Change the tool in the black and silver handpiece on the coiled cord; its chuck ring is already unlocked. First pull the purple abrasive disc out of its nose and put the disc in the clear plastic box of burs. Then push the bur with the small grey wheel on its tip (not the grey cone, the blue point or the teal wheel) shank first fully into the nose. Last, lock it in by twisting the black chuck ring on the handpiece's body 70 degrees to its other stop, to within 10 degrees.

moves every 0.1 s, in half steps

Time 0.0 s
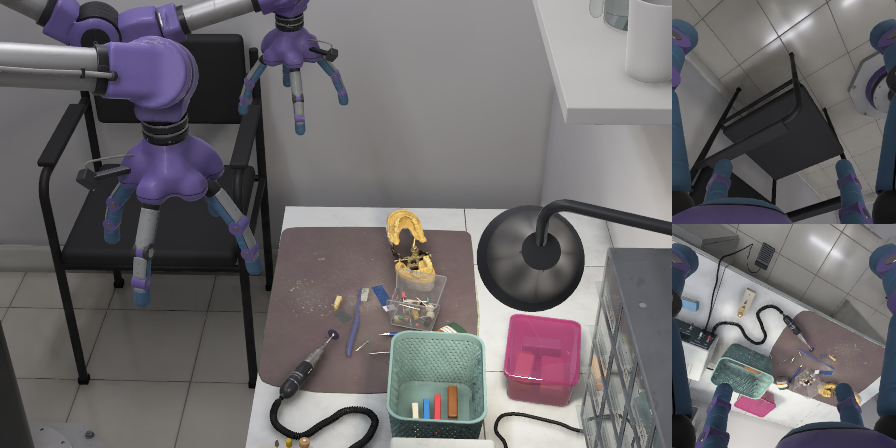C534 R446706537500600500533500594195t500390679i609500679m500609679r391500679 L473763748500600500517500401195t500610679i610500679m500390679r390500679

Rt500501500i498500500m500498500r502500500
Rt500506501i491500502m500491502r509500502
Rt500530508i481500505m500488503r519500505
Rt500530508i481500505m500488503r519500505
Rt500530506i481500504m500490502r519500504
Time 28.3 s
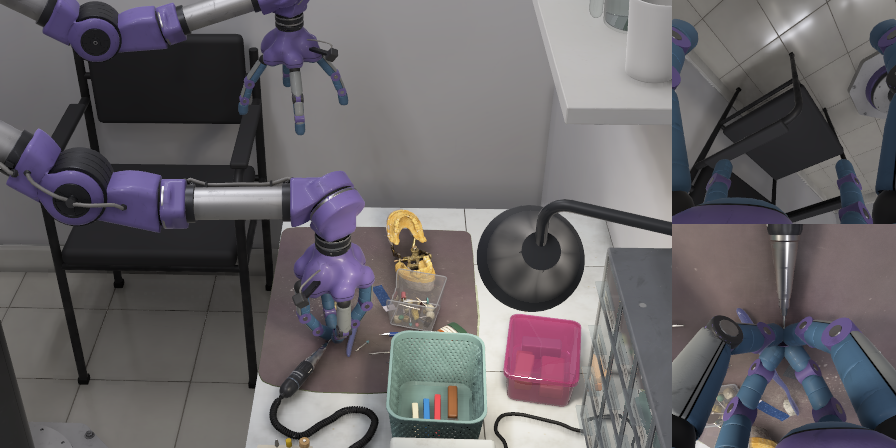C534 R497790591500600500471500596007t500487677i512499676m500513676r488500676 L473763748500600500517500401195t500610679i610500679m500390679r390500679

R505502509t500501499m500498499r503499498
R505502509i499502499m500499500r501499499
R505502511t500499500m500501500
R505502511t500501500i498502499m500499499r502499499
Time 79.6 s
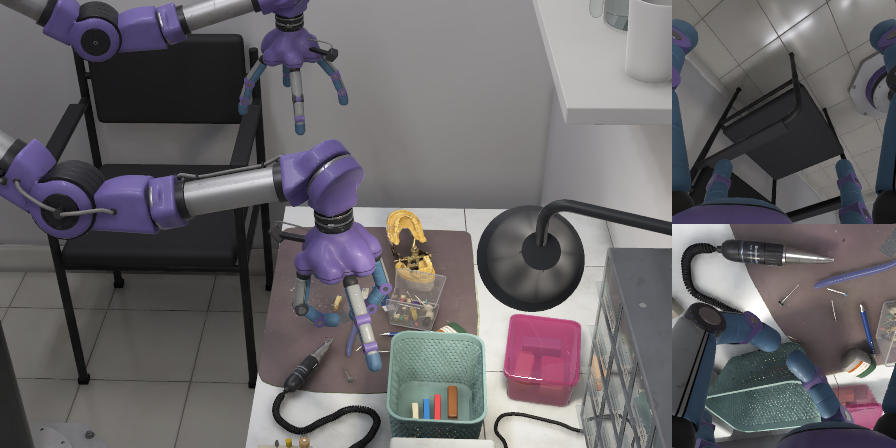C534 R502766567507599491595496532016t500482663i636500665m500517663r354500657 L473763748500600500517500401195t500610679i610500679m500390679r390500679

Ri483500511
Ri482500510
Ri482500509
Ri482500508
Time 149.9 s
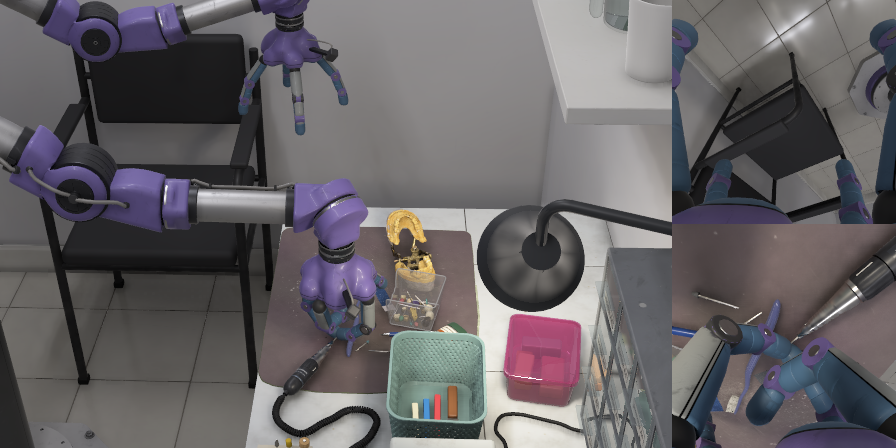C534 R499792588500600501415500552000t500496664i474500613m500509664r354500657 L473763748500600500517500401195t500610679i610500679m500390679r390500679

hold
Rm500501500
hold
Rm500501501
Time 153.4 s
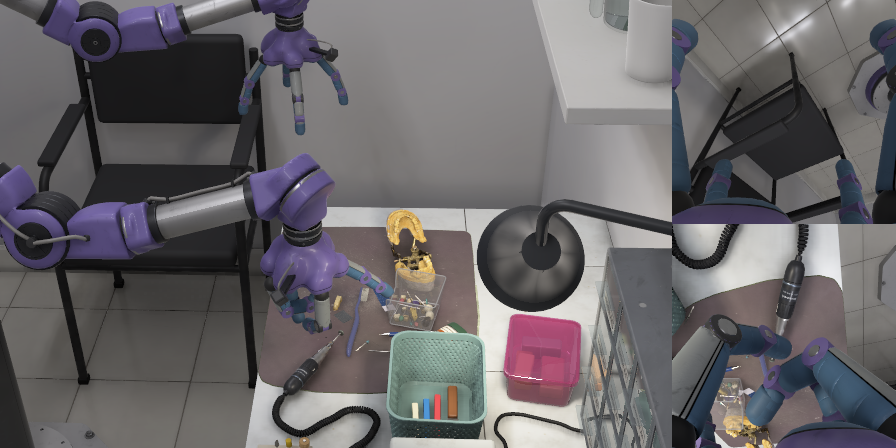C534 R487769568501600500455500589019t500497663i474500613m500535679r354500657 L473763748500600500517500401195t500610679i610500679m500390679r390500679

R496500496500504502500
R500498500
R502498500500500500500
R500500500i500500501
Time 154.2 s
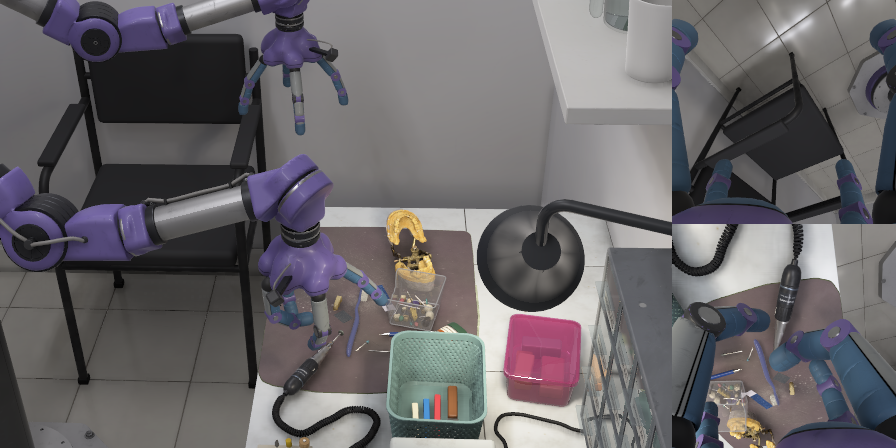C534 R486769567500600500457500590096t500451684i512500668m500567685r369500668 L473763748500600500517500401195t500610679i610500679m500390679r390500679

Rt500444496i585500514m500543494r522500511
Rt500470493i557500494
hold
hold
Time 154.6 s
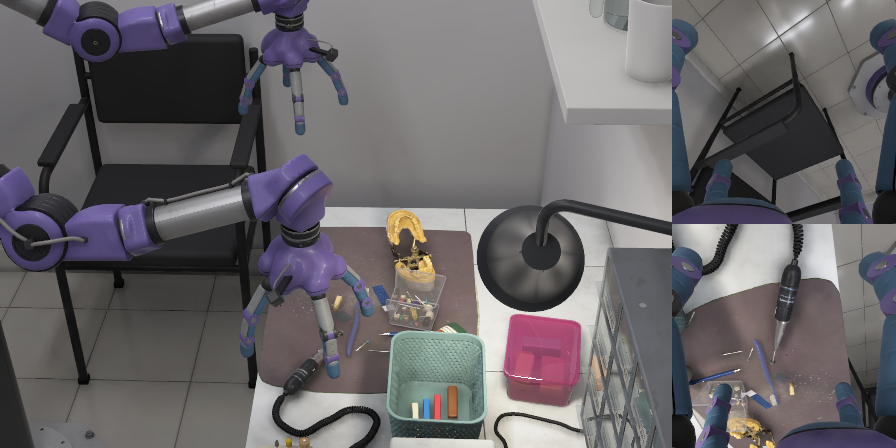C534 R486769567500600500456500590195t500392680i605500681m500609680r390500679 L473763748500600500517500401195t500610679i610500679m500390679r390500679

hold
Rt500506500i498500500m500500499r502500500
Rt500526507i481500506m500481506r519500506
Rt500530507i481500505m500481505r519500505
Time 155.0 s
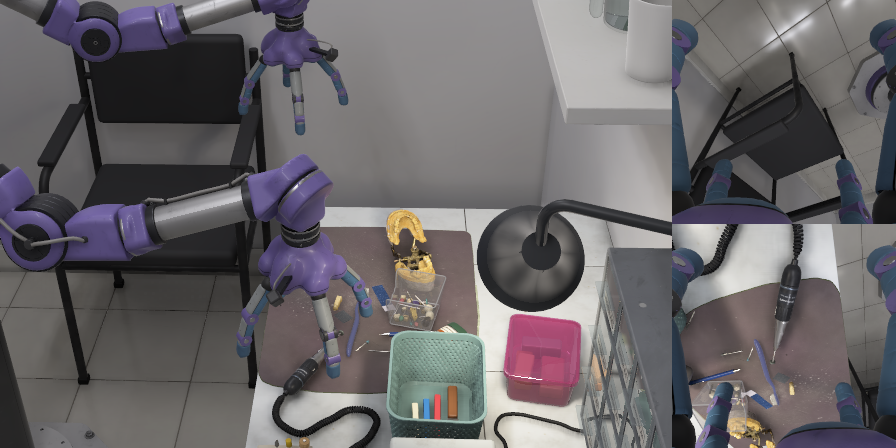C534 R486769568500600500456500590187t500400681i604500681m500606680r395500680 L473763748500600500517500401195t500610679i610500679m500390679r390500679

Rt500530506i481500505m500481505r519500505
Rt500530502i480500503m500480503r519500503
Rt500530500i480500502m500480502r520500502
Rt500523498i480500501m500480501r520500501
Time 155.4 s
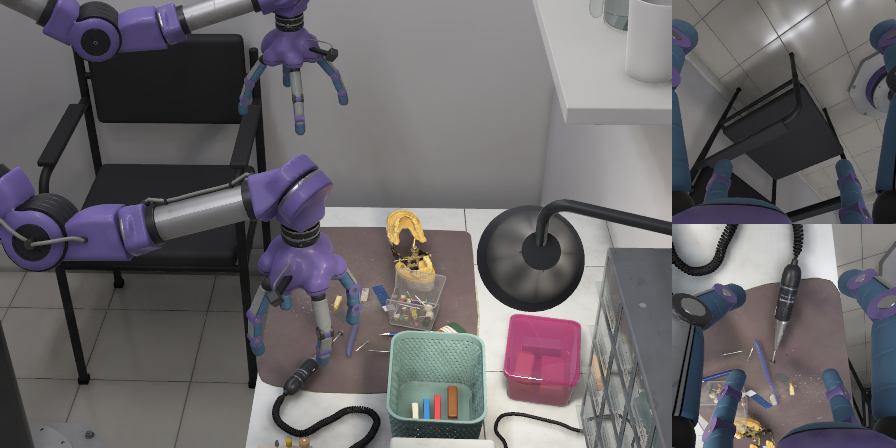C534 R486769568500600500456500590119t500441687i578500686m500579686r421500686 L473763748500600500517500401195t500610679i610500679m500390679r390500679

Rt500515497i481500500m500481500r519500500
Rt500511496i481500499m500481499r519500499
Rt500511494i481500498m500481498r519500498
Rt500509495i481500497m500481497r519500497
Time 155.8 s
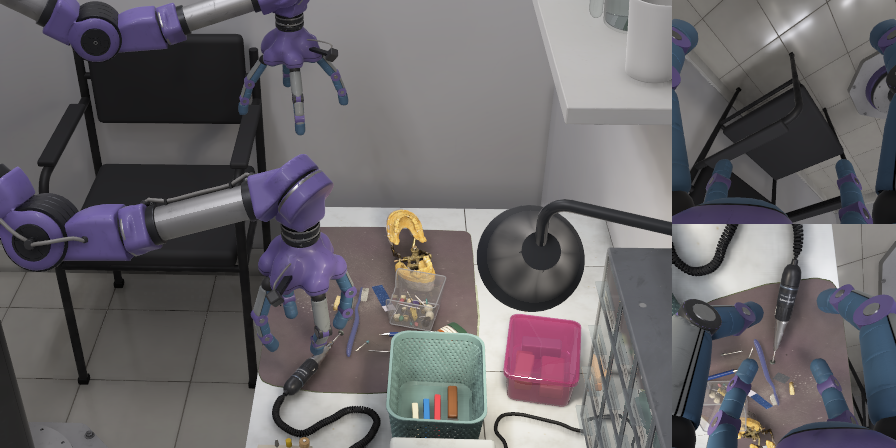C534 R486769568500600500456500590076t500460682i555500686m500556685r444500685 L473763748500600500517500401195t500610679i610500679m500390679r390500679

Ri485500496m500484496r517500496
Ri489500496m500488496r513500496 Lt500499501i499500500m500501500r501500500
Ri492500496m500491496r509500496 Lt500479508i490499504m500510504r510499504
Ri494500497m500494497 Lt500439512i464497511m500536511r536498511
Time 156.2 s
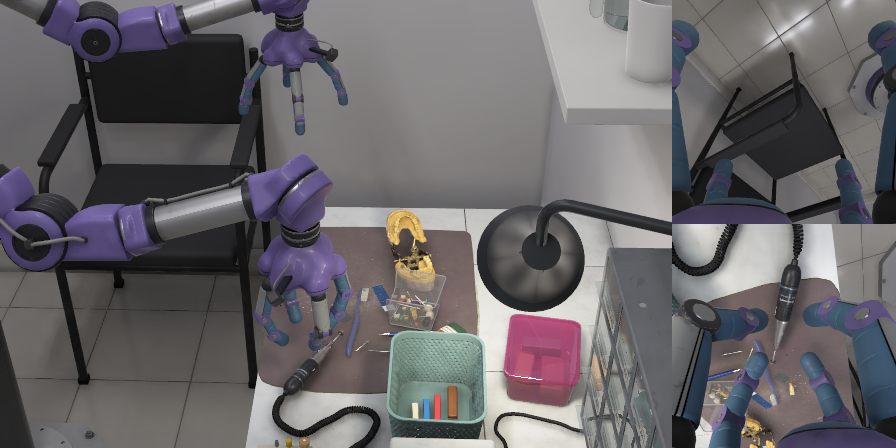C534 R486769568500600500456500590054t500465679i539500681m500539681r462500681 L473763748500600500517500401192t500605682i608500680m500392680r392500680

Rr503500498 Lt500405502i435496511m499565511r565497511
Lt500389473i439496506m499561507r561497506
Lt500425471i454497500m499546500r546498500
Lt500465480m500523498
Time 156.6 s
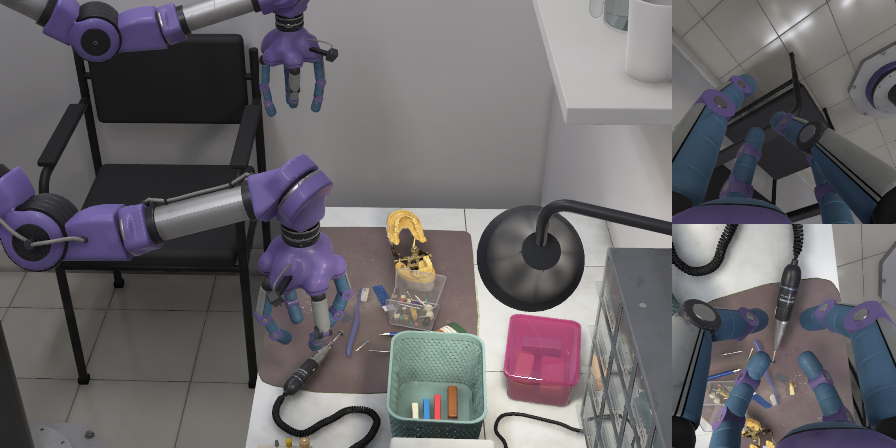C534 R486769568500600500456500590051t500465679i535500679m500535679r465500679 L473763748500600500517500401007t500484669i542495690m499458691r458496690

Li495500500m500505500r505500500
Li497501497m500502497r503501497
Lt500508506i494503483m500507484r506502483
Lt500516511i495504460m501509459r505503459
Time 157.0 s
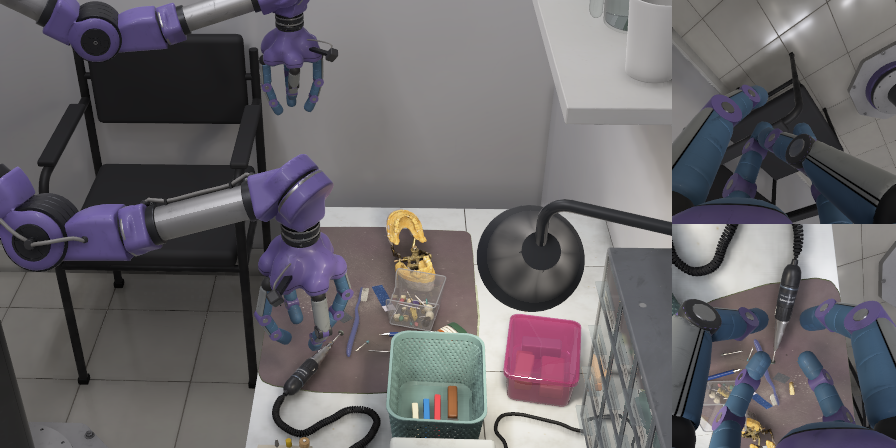C534 R486769567500600500456500590051t500465679i535500679m500535679r465500679 L473763748500600500517500401000t500478665i529496685m499470685r471497685

Lt500522513i501504450m501498449r499503450
Lt500520512i509503462m501496457r491502462
Li510501482m500497475r490501482
Li506500494m500495494r494500494
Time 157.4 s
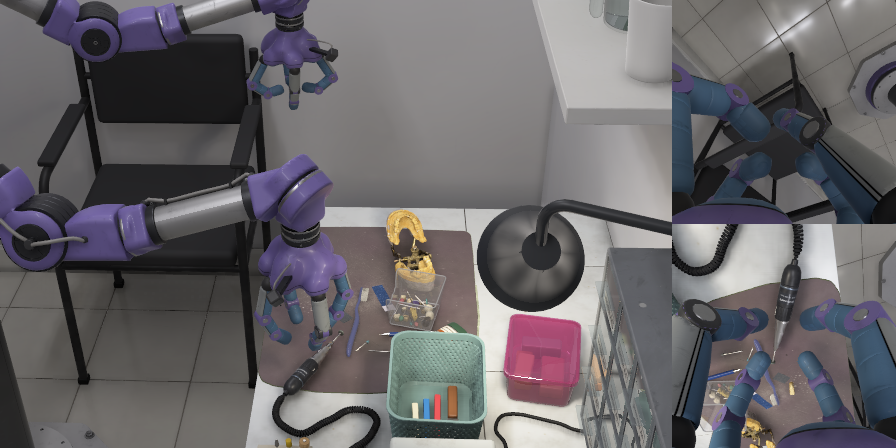C534 R486769567500600500456500590051t500465679i535500679m500535679r465500679 L473763748500600500517500401011t500499678i531500634m500468634r469500634

Lt500501501i503500498m500498498
Rt500504500i496500500m500495500r504500500 L500500498
Rt500508497i489500496m500489496r510500496 L503504488496498500500
Rt500503500i496500500m500496500r503500500 L507508473490498499500
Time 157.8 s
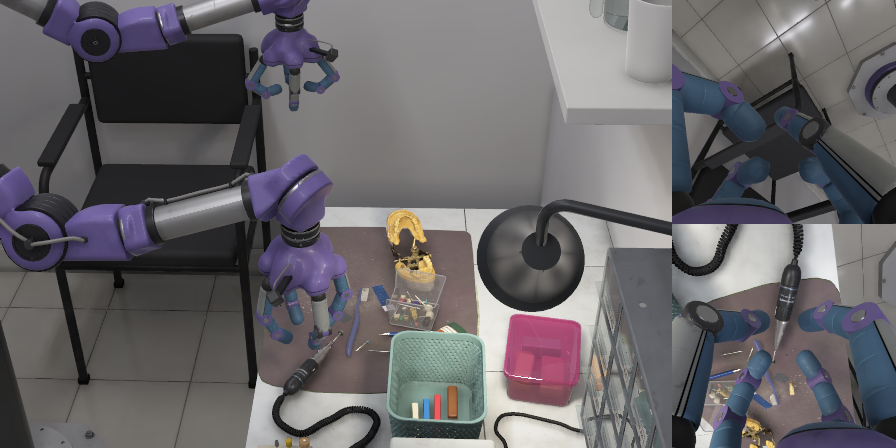C534 R486769568500600500456500590042t500469679i531500678m500531678r469500678 L473763747500600499518499402014t500500679i534500632m500466632r466500632

Rt500508496i488500495m500488495r511500495 L512514450484496498500
Rt500498501i502500501m500503501r497500502 L514518430478494499500
Rt500498501i504500502m500504502r497500502 L516522416472492499500
Ri506500503 L518520409468490498500
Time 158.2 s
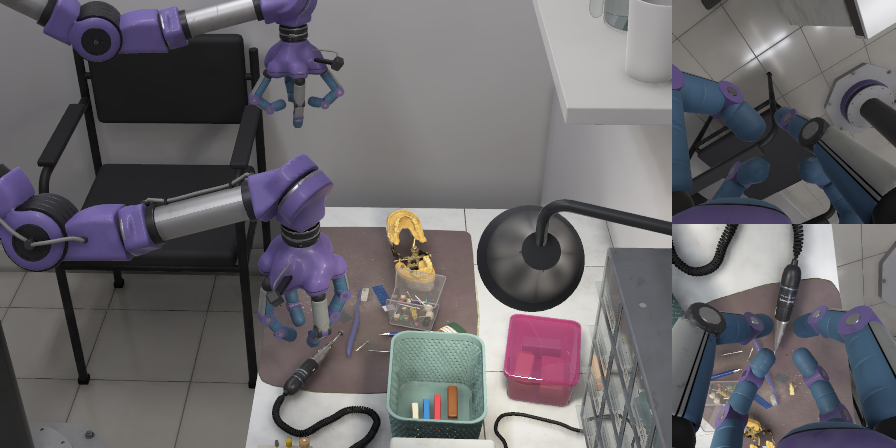C534 R486769567500600500456500590038t500471678i528500678m500528677r471500678 L476767732501599484522484404014t500500679i534500632m500466632r466500632

L517518405468490500500
L517514403468490500500
L517510401466488502500
L513506402464486502500
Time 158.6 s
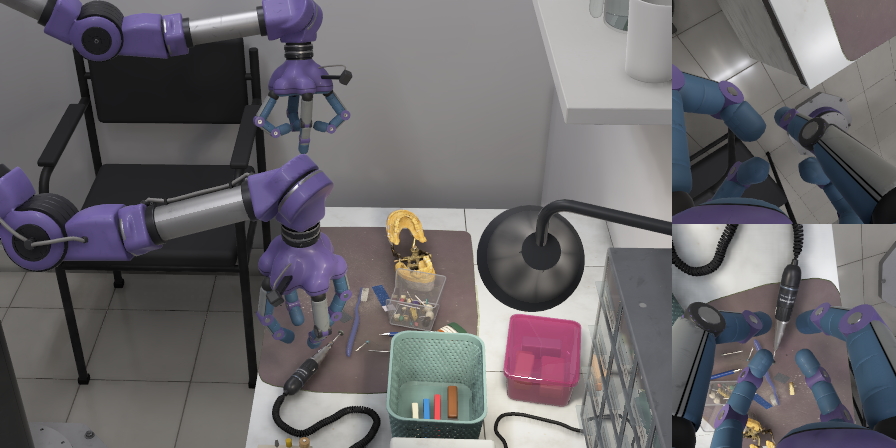C534 R486769568500600500456500590042t500470679i530500679m500531679r469500679 L480770711502592461529462412014t500500679i534500632m500466632r466500632

L513502404466486504500
L511500406466484506500
L512496408466484506500
L510494410467484508500
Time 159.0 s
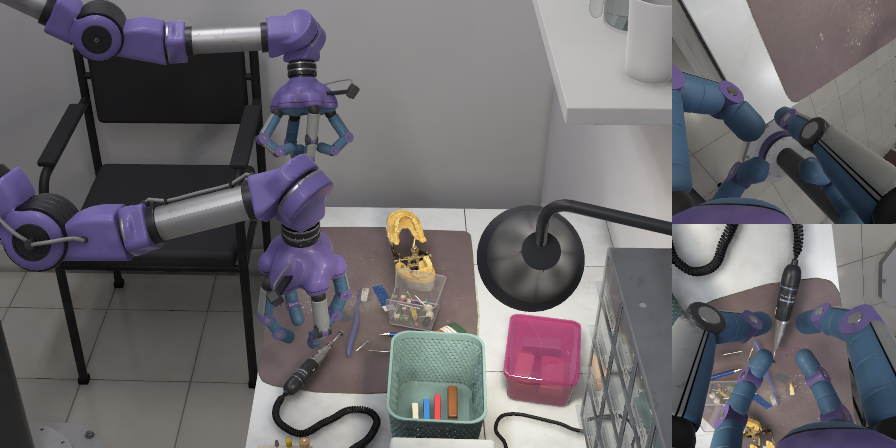C534 R486769568500600500456500590042t500470679i530500679m500531679r469500679 L482769690504580440540444428014t500500679i534500632m500466632r466500632

R500504498500502500500 L510490414467484510500
R500508496 L509488418467482510500
R495512494500506500500 L509486420467482510500
R493514493500508500500 L509486424469482512500
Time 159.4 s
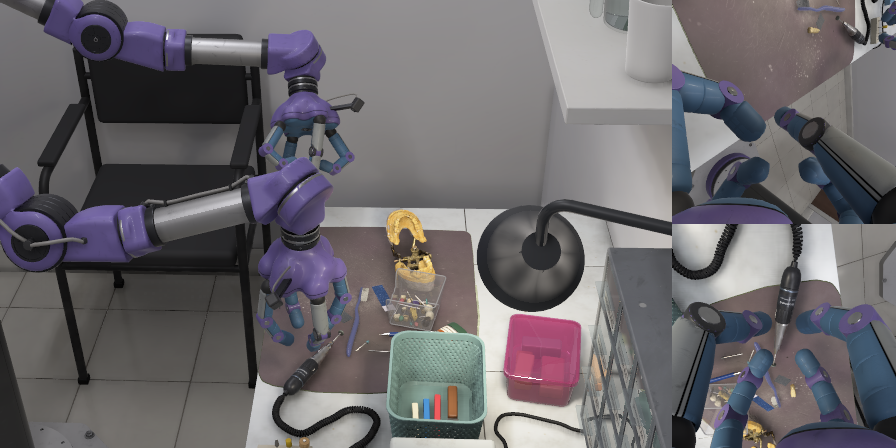C534 R486770567500600500459500591042t500470679i530500679m500531679r469500679 L484766671508564424553433449014t500500679i534500632m500466632r466500632

R495520491500508500500 L510484428469482514500
R493522489500510500500 L508482433472482515500
R490522487500510500500 L509482437472482515500
R492522487500510500500 L509484439472482517500
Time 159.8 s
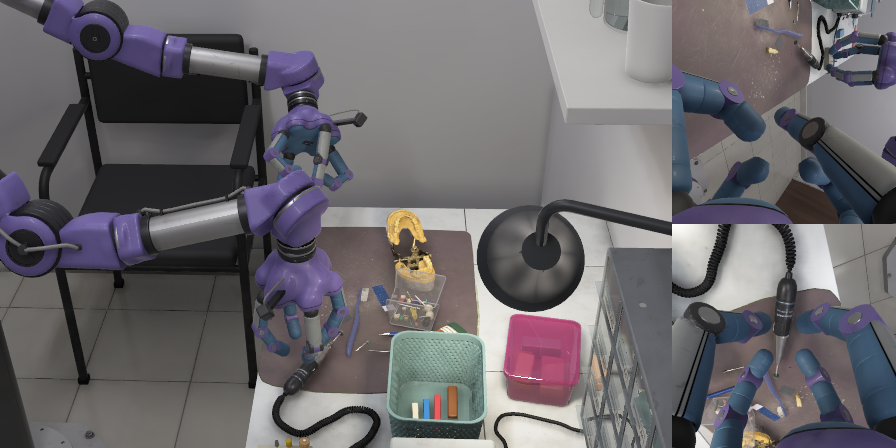C534 R484775565500600500465500594042t500470679i530500679m500531679r469500679 L486762656512548413566431471014t500500679i534500632m500466632r466500632

R493520489500510500500 L511486442472482517500
R493520489500510500500 L512486446474482517500
R493520489500510500500 L508488451476482519500
R495518489500508500500 L502492449478484519500
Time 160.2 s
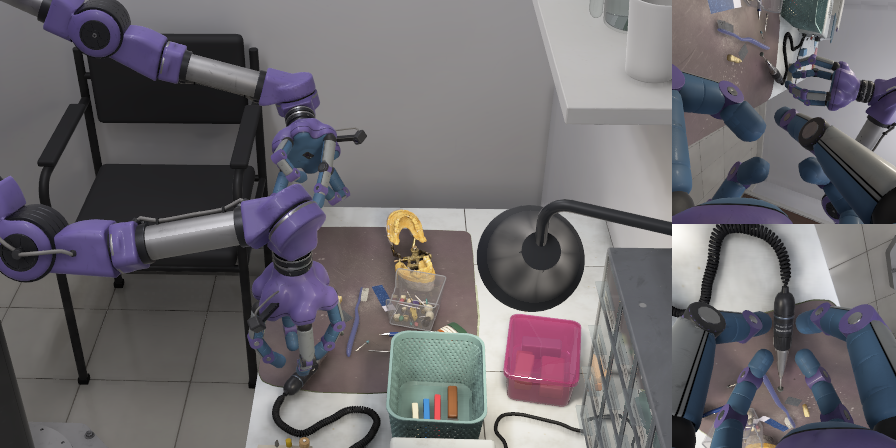C534 R483779562500600500472500596042t500470679i530500679m500531679r469500679 L489758644519532407578437494014t500500679i534500632m500466632r466500632

R495512493500506500500 L489502441480490518500
R496508496 L477512436484496516500
L466520435489502513500
L459524438493506509500
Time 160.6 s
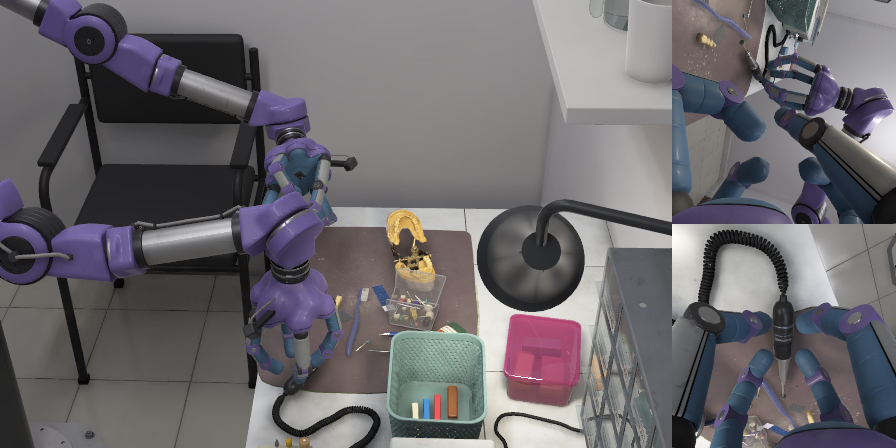C534 R482781561500600500475500597042t500470679i530500679m500531679r469500679 L484760631519523405585448504014t500500679i534500632m500466632r466500632

L466520452497506506500
R500500500 L476514469498504504500
L488506487
hold
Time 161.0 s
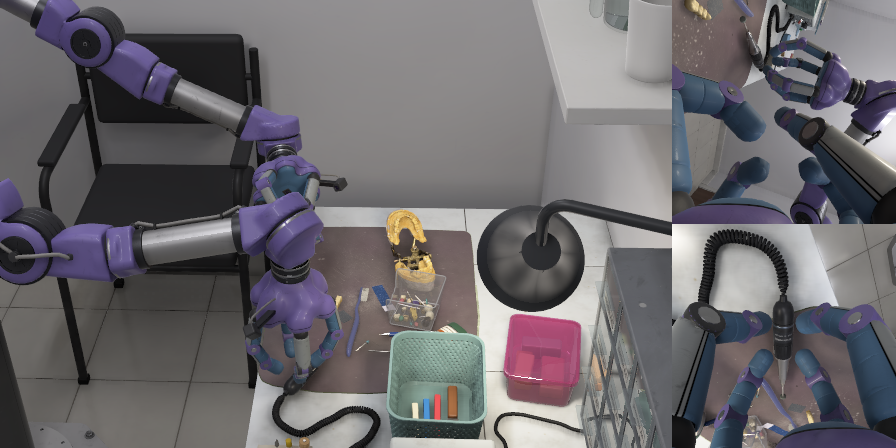C534 R482781561500600500475500597042t500470679i530500679m500531679r469500679 L479763623515522404587450502014t500500679i534500632m500466632r466500632

hold
hold
R500504500t500495500i506500500m500505500r495500500
R500512500
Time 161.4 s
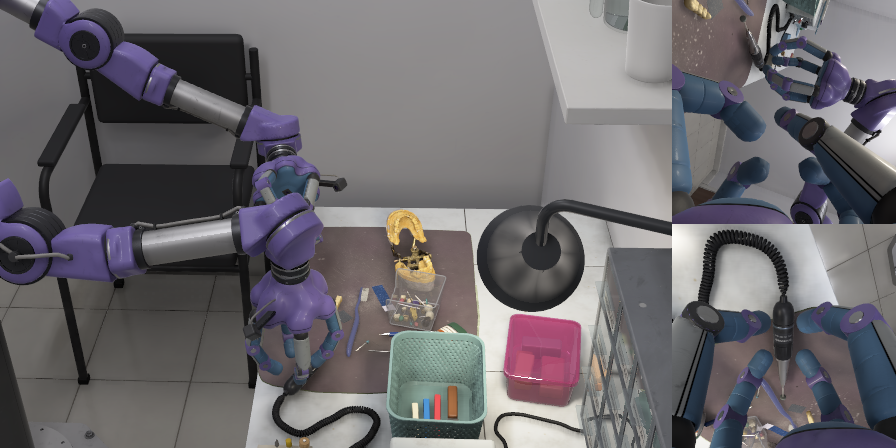C534 R482782561500600500475500597047t500467679i533500679m500533679r467500679 L479763623515522404587450502014t500500679i534500632m500466632r466500632

R500520498
R500526498i502500500
R500530498
R500530498
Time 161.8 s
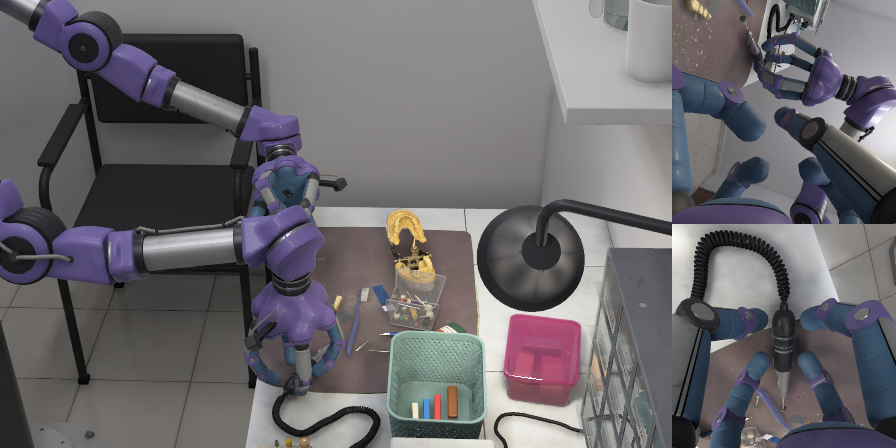C534 R482788561500600500475500597051t500465679i536500679m500536679r465500679 L479763623515522404587450502014t500500679i534500632m500466632r466500632

R500524498
R500518500
R500510500
R500506498
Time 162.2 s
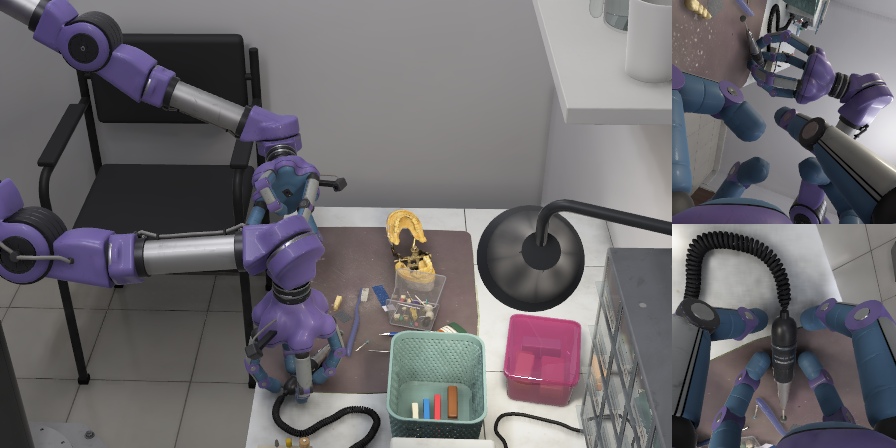C534 R482791560500600500475500597052t500465679i536500679m501536679r465500679 L479763623515522404587450502014t500500679i534500632m500466632r466500632

hold
Rm499500500
hold
R500502500
Rt500504500i495500500m500495500r505500500
hold
Rt500504500i495500500m500495500r505500500
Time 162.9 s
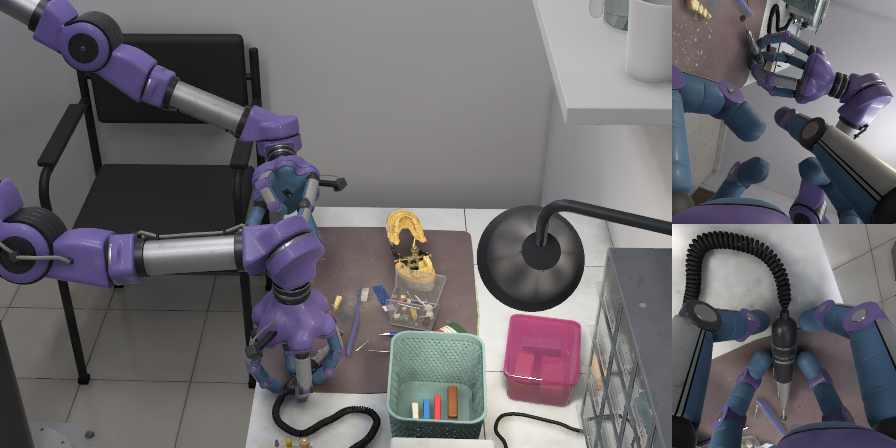C534 R482791560500600500475500597046t500468679i533500679m500533679r468500679 L479763623515522404587450502014t500500679i534500632m500466632r466500632

Rt500504500i495500500m500494500r505500500
Rt500504500i495500500m500494500r505500500
Rt500504500i499500500m500498500r501500500
Rt500505498i491500496m500491496r509500496 L500500498
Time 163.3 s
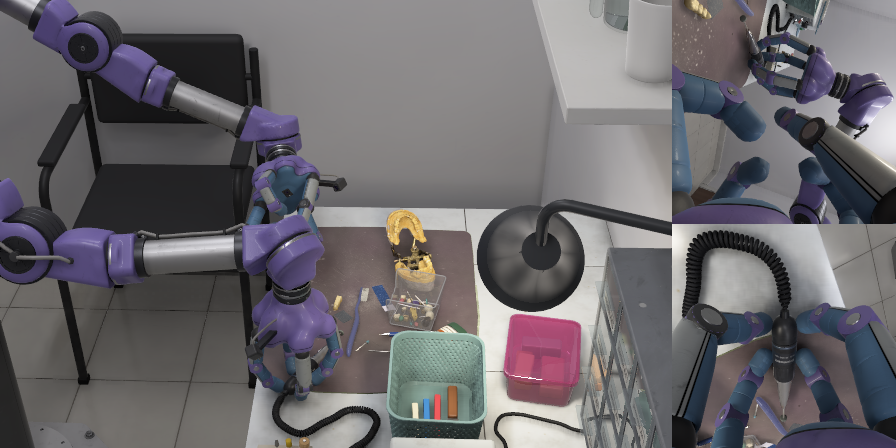C534 R482791561500600500475500597040t500471679i530500680m500530680r470500680 L479763623515522404587450502014t500500679i534500632m500466632r466500632

Rt500516491i474500486m500474486r526500486
Rt500526484i460500474m499460474r539501474
Rt500528482i458498471m498459472r540503472
Ri459496471m495463474r535507475
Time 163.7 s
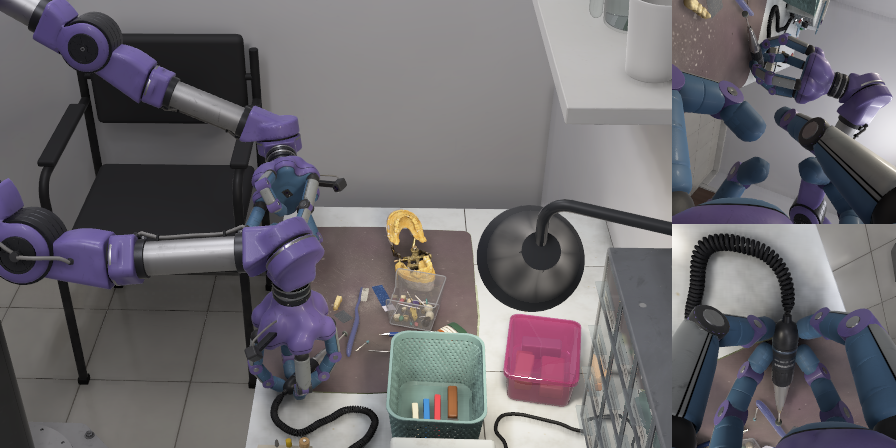C534 R482791560500600500475500597028t500476676i526503677m504523676r479493675 L479763623515522404587450502014t500500679i534500632m500466632r466500632

Rt500525484i459494471m494464475r532510478
Ri459493471r531511478
Ri459492471m493464475r531512478
hold
Ri459491470r531513478
R500494502r531514478
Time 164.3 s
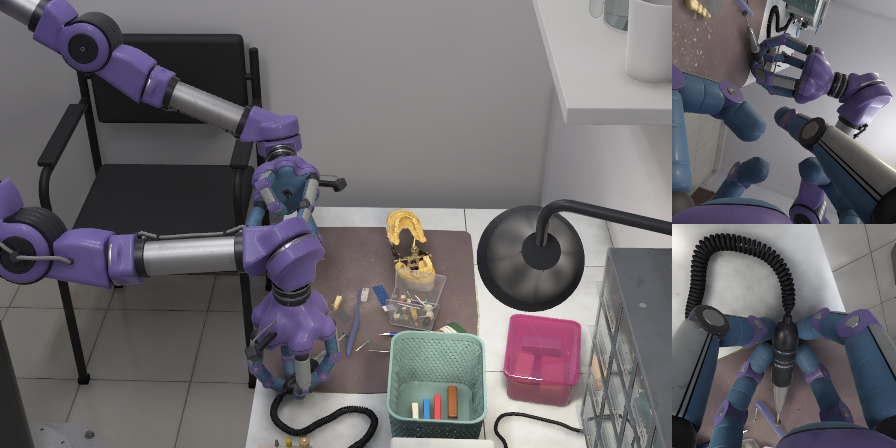C534 R482791560499600499474500597028t500476676i526503677m504523676r479494675 L479763623515522404587450502014t500500679i534500632m500466632r466500632

R500490504
R500484504t501525484i459489470m492464475r531516479
R498480504504496498500
R495478509508490497500t501525484i459488470r531517478
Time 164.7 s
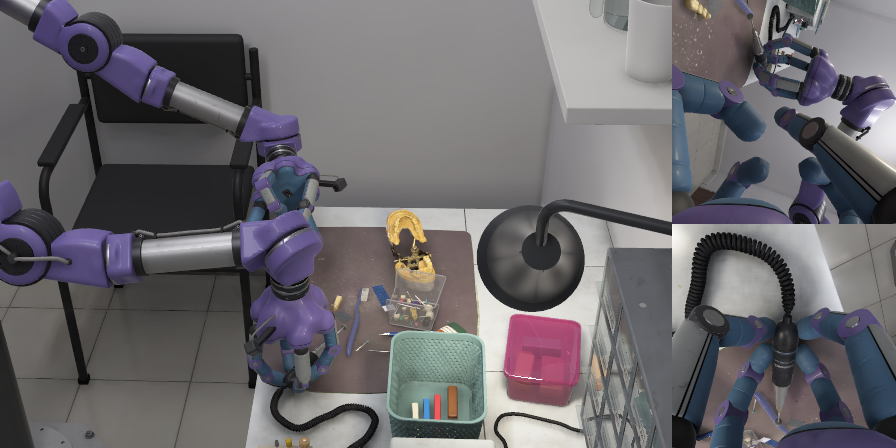C534 R481788561501600501472499596028t500476676i526503677m504524676r479494675 L479763623515522404587450502014t500500679i534500632m500466632r466500632

R492478515510486497500
R491480523514482496500t501525484i459487470m491464475r531518478
R489484525516480496500
R487486524516478496500t501525484i459485469r531520478
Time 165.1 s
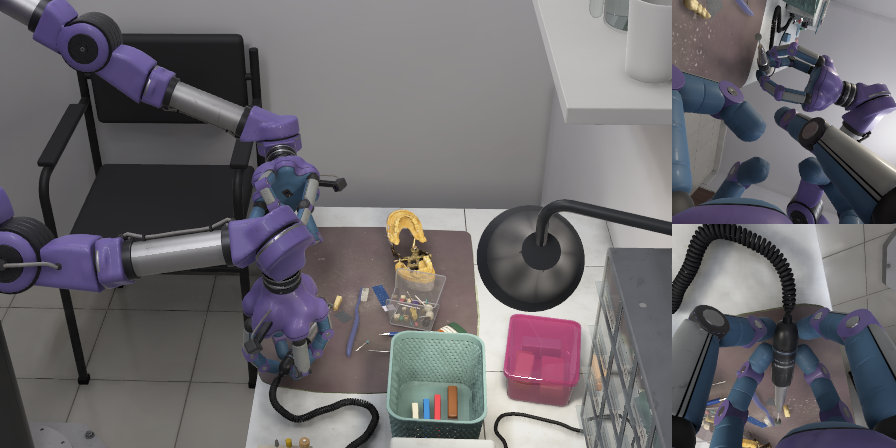C534 R479785566502599511460491591028t500476676i526503677m504524676r479494675 L479763623515522404587450502014t500500679i534500632m500466632r466500632

R489484525516478496500t501525484m491464475
R487486526516478496500t501525484i459484469r531521478
R487484526518478496500t502525484m490464475r531522478
R487484526518478496500t502525484i459483469r531523478
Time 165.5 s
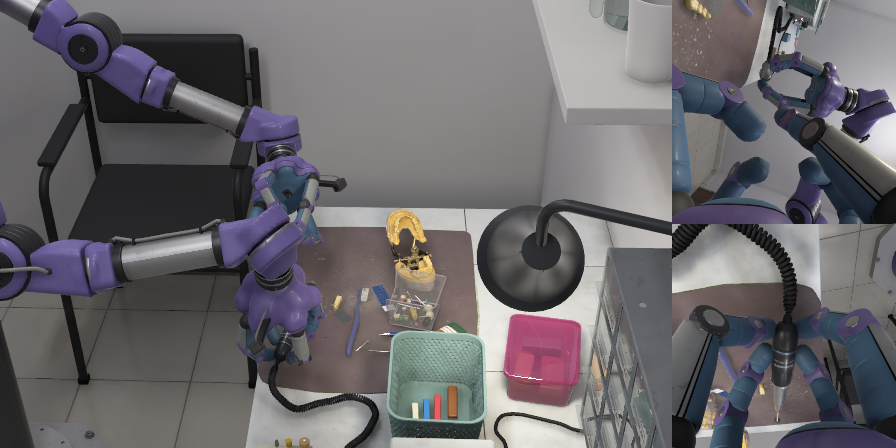C534 R476782571503597523445482582028t500476676i526503677m504524676r479494675 L479763623515522404587450502014t500500679i534500632m500466632r466500632

R489486525516478496500t502525484
R489488525516478496500t502525484i459482469r531524478
R491488523514480496500t502525484i459482468r531525477
R492490517512484497500t502525484i459481469m490464475r531526477
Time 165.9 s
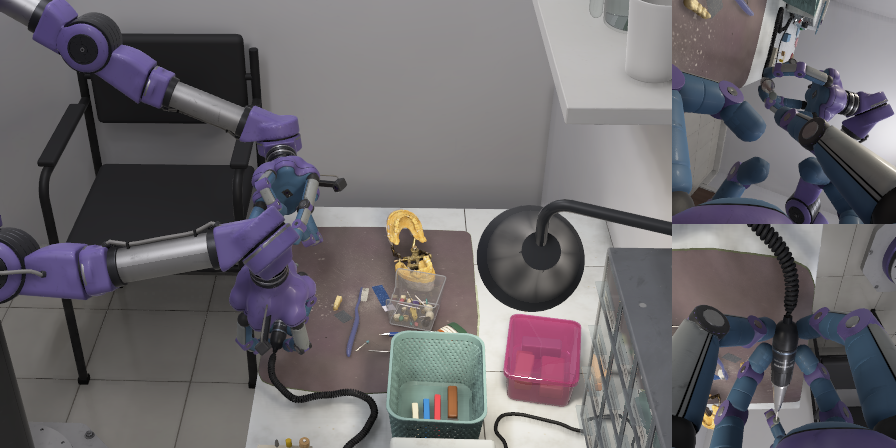C534 R474779576501595532434477571028t500476676i526503677m503524676r479494675 L479763623515522404587450502014t500500679i534500632m500466632r466500632

R495492513508490497500t502525484
Rt502525484i459480469
R499498506502496500500t502525484i459480468
R498498504t502525484i459479468m489464475
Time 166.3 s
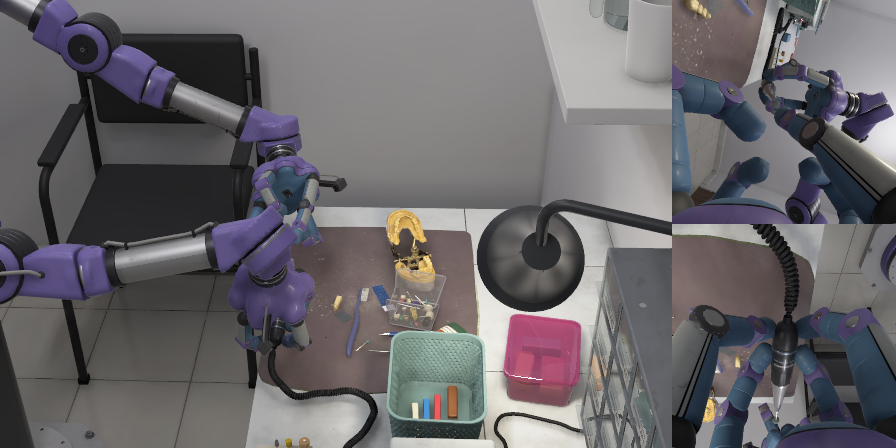C534 R474779577501594534432476569028t500476676i526503677m503523676r479494675 L479763623515522404587450502014t500500679i534500632m500466632r466500632

R498498504502498500500t502525484
R500498504t502525484
R501496508t502525484i459479468
R501494512t502525484
R502490518t503525484
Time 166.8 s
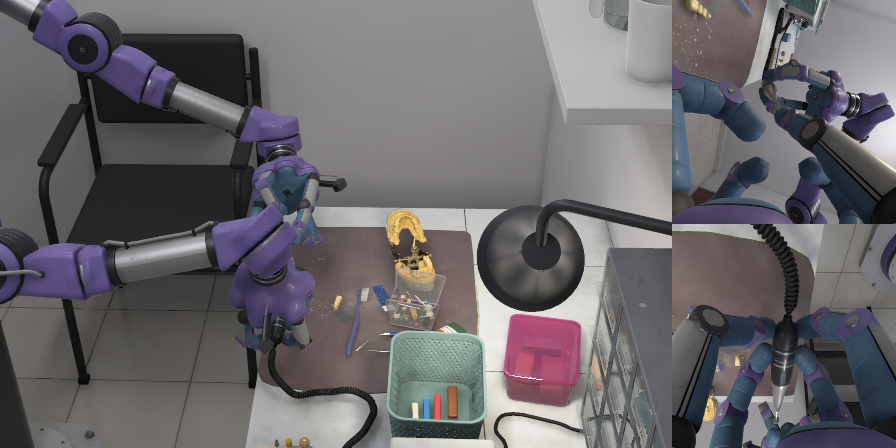C534 R474778578501594534432476569028t500476676i526502677m503523676r479494675 L479763623515522404587450502014t500500679i534500632m500466632r466500632

R503488522t503525484m488464475
R503488526t503525484
R503490526t503525484
R503490524t503525484
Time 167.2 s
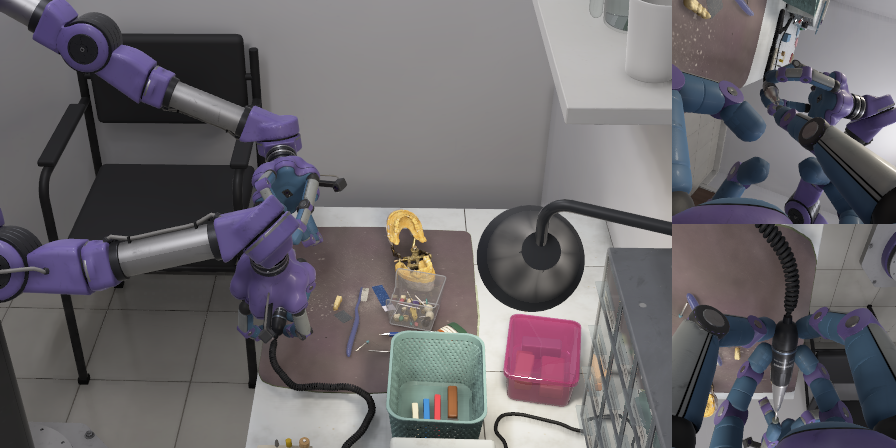C534 R474777582501594534432476569028t500476676i526502677m503523676r479494675 L479763623515522404587450502014t500500679i534500632m500466632r466500632

R502490520t503525484
R502492518t503525484
R502494516t503525484
R502496516t503525484
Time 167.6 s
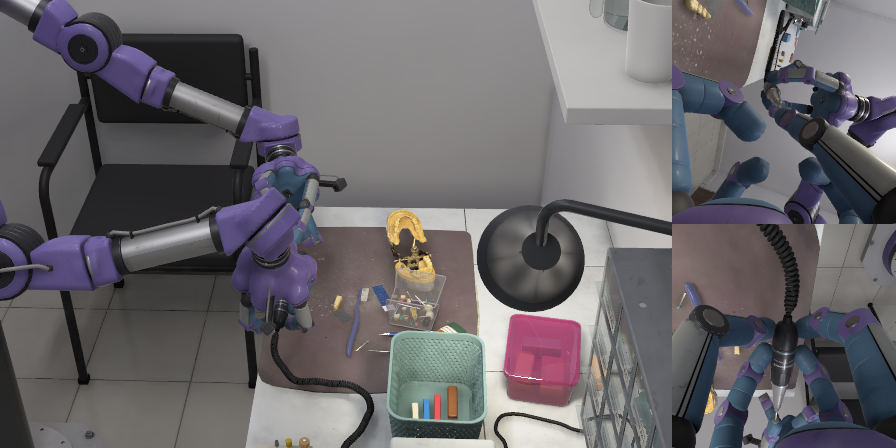C534 R475775584501594534432476569028t500476676i526502677m503523676r479494675 L479763623515522404587450502014t500500679i534500632m500466632r466500632

R502496516t503525484m487465475
R502494518t503526484i459479468
R500492520t503526483 Lt500501500
R501492522t503526483
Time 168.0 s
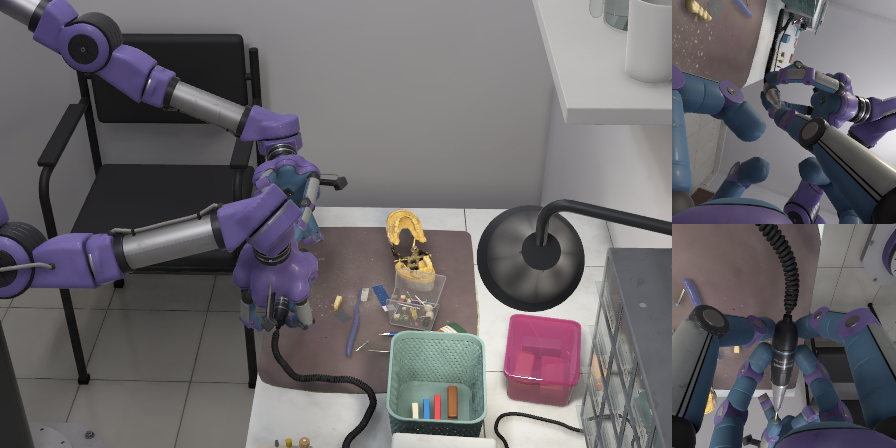C534 R475775586501594533432476569028t500476676i526502677m503523676r479493675 L479763624515522404587450502013t500499678i534500632m500466632r466500632

R503492522t500525484i460498472m497464474r534507475
R505490524
R505490524 Lt500503501
R503490522
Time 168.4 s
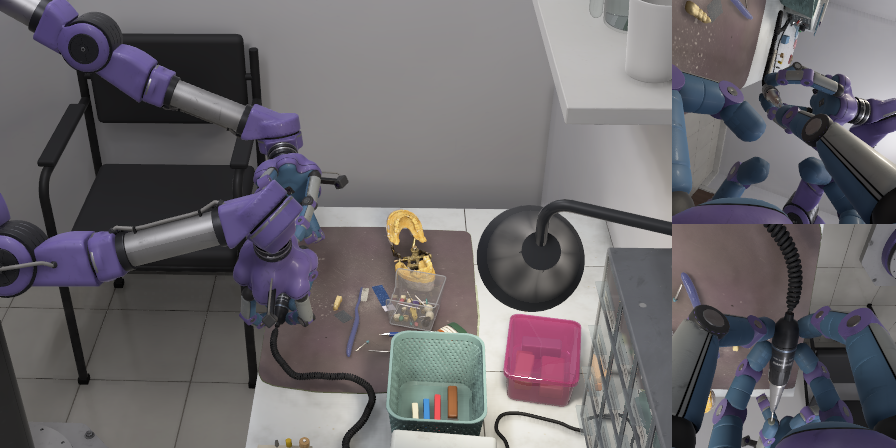C534 R475775587501594533431476569025t500476676i527503678m505521676r481490674 L480762624516522404587450503016t500502679i534500632m500466632r466500632

R502490520 Lt500499500
Lt500499500
hold
Lt500495498
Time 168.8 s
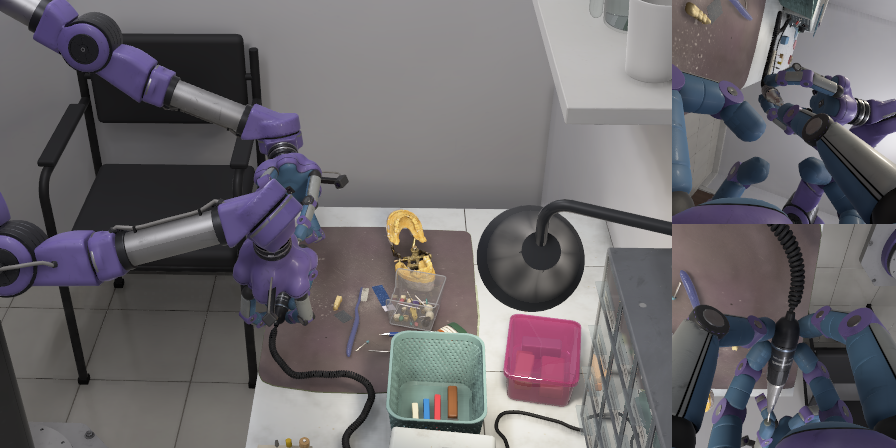C534 R475775587500594533431476569025t500476676i528503678m505520675r482489673 L480762624516522404587450503019t500505681i534500632m500466632r466500632

hold
Lt500494497
Lt500496498
Lt500496498
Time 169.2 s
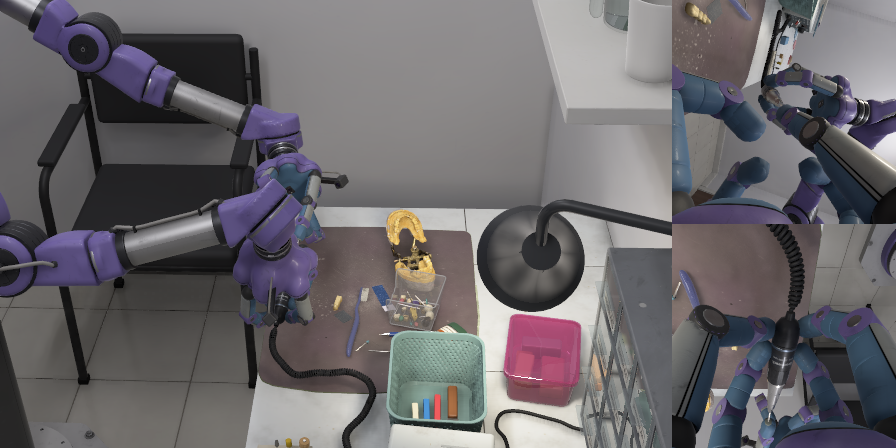C534 R475775587500594533431476568025t500476676i528503678m505521675r482489673 L480762624516522404586450503017t500502680i534500632m500466632r466500632

Lt500495497
Lt500496497
Lt500496497
Lt500495497
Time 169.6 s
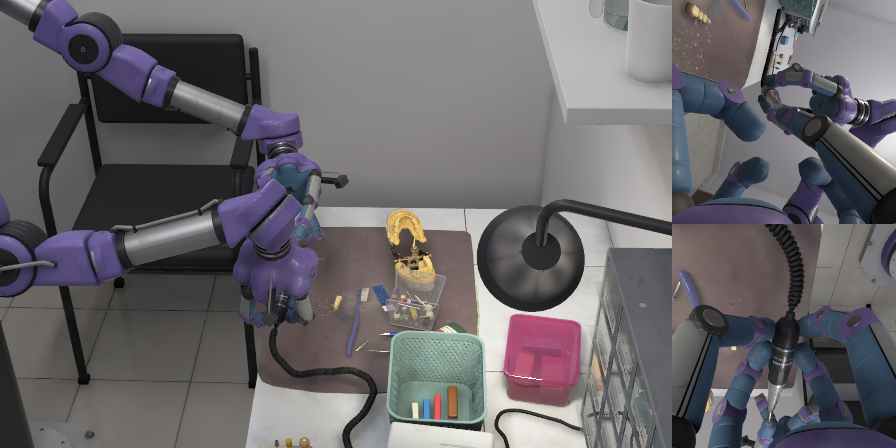C534 R475775588500594533431476568025t500476676i528503678m505521675r482489673 L480762624516522404586450503016t500502679i534500632m500466632r466500632

hold
R508490515504500500500 Lt500495497
R510488515504498498500
R509492507498494498500i461493473r530514478 Lt500502501
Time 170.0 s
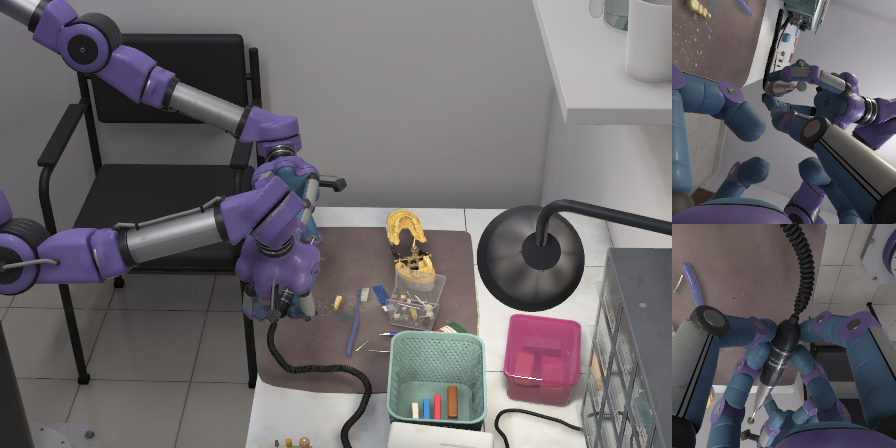C534 R476774589501594534430476567023t500478675i524507677m501520675r483486672 L479763623515522404587450502010t500496676i534500632m500466632r466500632

R509492505496492498500i463491474m501467476r530516479 Lt500504503
R511492505496492498500
R512492503496492498500
R511490505498492496500i463489474m503467476r530518479
